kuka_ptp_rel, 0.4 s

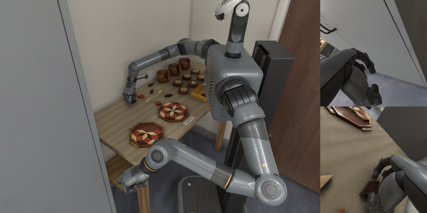R joints 33 71 -48 86 113 -55 -68, 544 -344 7, 0 0 -100, 33 94 0, 19, tips 17 22 108, 26 71 109, 6 44 75, -13 40 66. L joints -21 53 0 135 26 -70 42, 446 364 106, 0 1 -100, -98 -18 -1, 13, tips 17 -26 108, 26 -67 109, 6 -44 74, -13 -40 67. Torso joints 686. Base. Camera 331 872 868, 2 -80 -59, -100 -1 -1

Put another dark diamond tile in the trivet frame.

R: GRIP(11.3)
R: SET_thumb({thumb_x -0.1, thumb_y 5.1, thumb_z 0.0})
R: SET_index({index_x -0.5, index_y -5.1, index_z 0.1})
L: GRIP(13.0)
